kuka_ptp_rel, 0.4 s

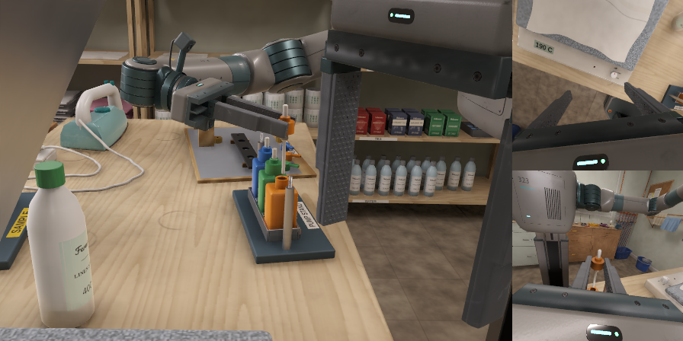R joints 71 -5 -67 47 -39 112 -90, 494 150 1065, -92 36 -16, 37 93 0, 29. L joints 110 86 -90 103 96 -110 49, 443 599 1110, 0 0 -100, 50 -86 0, 128. Torso joints 717. Base. Camera 545 895 1278, -1 -93 -36, -100 0 3

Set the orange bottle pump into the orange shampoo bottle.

R: PTP_REL {A1 -1.69, A2 -0.74, A3 -1.05, A4 -2.68, A5 -2.47, A6 0.66, A7 -3.84}
R: GRIP(22.9)
